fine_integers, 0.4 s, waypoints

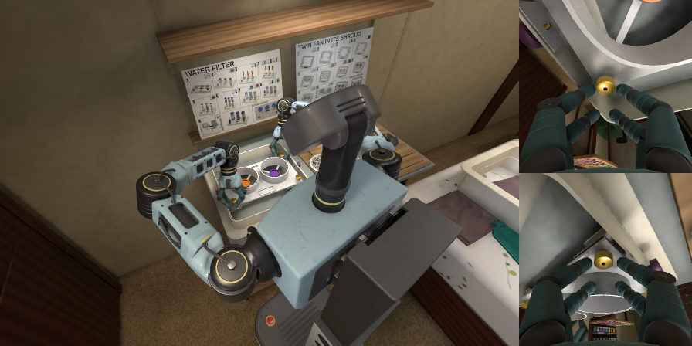R 515 -252 77, -26 33 -91, -80 -60 1, 30, tips 19 -24 130, 19 22 131, -19 21 130, -19 -21 130. L 420 67 76, -24 18 -95, -60 -80 0, 26, tips 20 21 131, 19 -21 131, -19 -15 128, -19 13 128. Base. Camera -133 283 828, 59 -37 -72, -58 -81 -6
51536,-25166,7681,-25887,12988,5818,3035,1863,-2411,13041,1857,2244,13069,-1857,2120,13027,-1857,-2093,13006,42040,6746,7577,-28602,9483,4427,2596,1953,2146,13053,1857,-2070,13100,-1857,-1507,12831,-1857,1298,12801,0,0,0

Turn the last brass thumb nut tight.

50787,-23214,12989,-27848,7410,3926,3036,1863,-2311,13141,1857,2320,13055,-1857,2415,13071,-1857,-2413,13149,43508,9110,12369,-30104,3190,2883,2902,1871,2259,13053,1857,-2269,13100,-1857,-2399,13128,-1857,2366,13100,-1,0,3
